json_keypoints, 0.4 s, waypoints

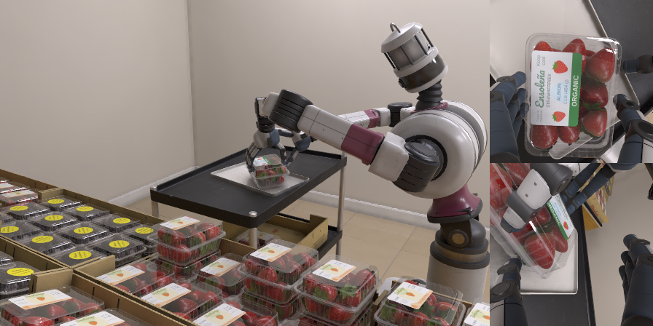R 731 -101 953, 66 66 -35, 48 -1 88, 126, tips 0 -78 144, 23 74 146, 0 74 146, -23 74 147. L 713 -14 933, 16 -28 -95, -70 -70 9, 114, tips 0 66 146, 23 -65 147, 0 -65 147, -23 -66 147. Camera -101 1340 1436, 53 -79 -30, -83 -56 -1
{"right": {"points": [651.7, -180.5, 995.3, 696.2, -100.8, 888.5, 766.1, -102.0, 1016.8], "thumb": [0.0, -77.6, 144.2], "index": [23.0, 74.2, 146.3], "middle": [0.0, 74.2, 146.5], "ring": [-23.0, 74.0, 146.5]}, "left": {"points": [693.8, 19.8, 1046.8, 665.5, -61.1, 939.3, 759.8, 33.3, 927.0], "thumb": [0.0, 66.3, 145.7], "index": [23.0, -65.2, 147.0], "middle": [0.0, -65.5, 146.7], "ring": [-23.0, -66.1, 146.6]}}

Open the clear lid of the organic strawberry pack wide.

{"right": {"points": [652.7, -180.6, 994.0, 699.2, -99.5, 891.1, 764.5, -100.8, 1015.3], "thumb": [0.0, -74.6, 145.2], "index": [23.0, 74.1, 146.4], "middle": [0.0, 74.1, 146.1], "ring": [-23.0, 74.2, 146.2]}, "left": {"points": [707.4, 35.0, 1055.3, 672.9, -52.3, 959.6, 754.9, 29.4, 930.0], "thumb": [0.0, 37.9, 148.4], "index": [23.0, -47.8, 149.8], "middle": [0.0, -46.1, 149.6], "ring": [-23.0, -50.7, 149.5]}}
